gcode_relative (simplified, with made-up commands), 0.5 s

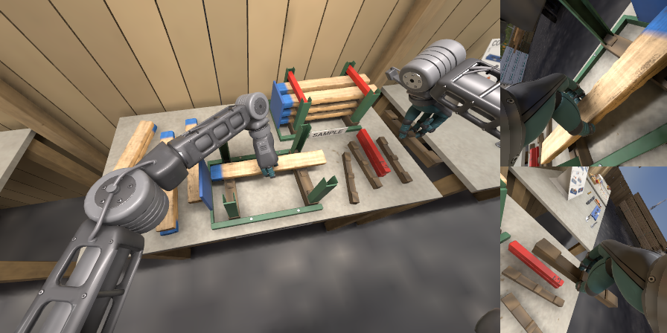R 478 -548 213, -24 1 -97, 0 -100 0, 17, tips 15 31 124, 24 62 125, 6 63 125, -10 43 56. L 516 -130 87, 14 -33 -93, 99 -1 15, 50, tips 15 -13 124, 24 -78 126, 6 -78 126, -11 -43 56. Base. Head -10 60. Camera 226 -12 606, 49 -9 -87, -17 -98 0

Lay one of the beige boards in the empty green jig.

T1 G91 G1 X0.0 Y0.0 Z0.0 A0.0 B0.0 C0.0 S1.9
T2 G91 G1 X2.0 Y7.5 Z-21.7 A0.2 B1.1 C0.5 S34.6
